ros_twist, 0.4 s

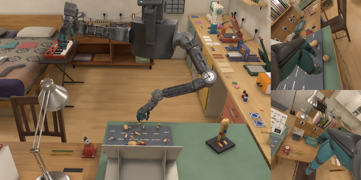R 478 -434 610, 0 0 -100, 100 0 0, 96, tips 15 -12 123, 21 106 124, 4 106 125, -13 107 122. L 407 33 62, 0 0 -100, -60 80 0, 26, tips 15 -18 124, 15 -75 125, 6 -44 74, -10 -40 66. Base. Camera 1794 386 1186, -82 -24 -52, -28 96 0

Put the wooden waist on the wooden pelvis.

right_twist: {linear: {x: 0.000, y: 0.000, z: 0.000}, angular: {x: 0.00, y: 0.00, z: 0.00}}
right_gripper: {position: 0.096}
right_thumb: {thumb_x: 0.000, thumb_y: 0.000, thumb_z: 0.000}
right_index: {index_x: 0.000, index_y: 0.000, index_z: 0.000}
right_middle: {middle_x: 0.000, middle_y: 0.000, middle_z: 0.000}
right_ring: {ring_x: 0.000, ring_y: 0.000, ring_z: 0.000}
left_twist: {linear: {x: -0.004, y: -0.052, z: -0.041}, angular: {x: 0.01, y: 0.00, z: -0.28}}
left_gripper: {position: 0.026}
left_thumb: {thumb_x: 0.000, thumb_y: 0.000, thumb_z: 0.000}
left_index: {index_x: 0.000, index_y: 0.000, index_z: 0.000}
left_middle: {middle_x: 0.000, middle_y: 0.000, middle_z: 0.000}
left_ring: {ring_x: 0.000, ring_y: 0.000, ring_z: 0.000}
cmd_vel: {linear: {x: 0.000, y: 0.000}, angular: {z: 0.000}}
